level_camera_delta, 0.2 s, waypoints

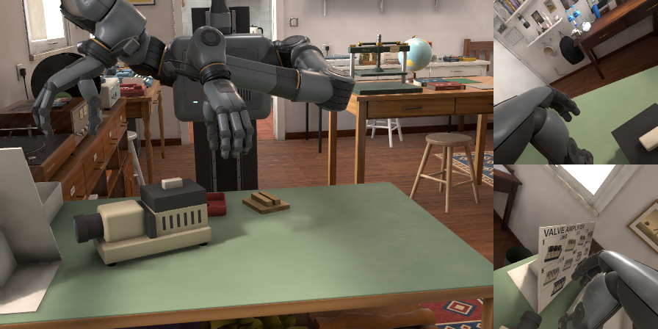R -332 189 983, -6 100 -4, -91 -7 -40, 60, tips 17 9 124, 27 85 125, 6 85 125, -16 85 121. L -58 249 1060, -2 100 -4, -46 2 89, 60, tips 16 -9 124, 27 -85 125, 6 -85 125, -16 -85 121. Base. Camera 452, -1 26 96, 100 3 0

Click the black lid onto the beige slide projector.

done
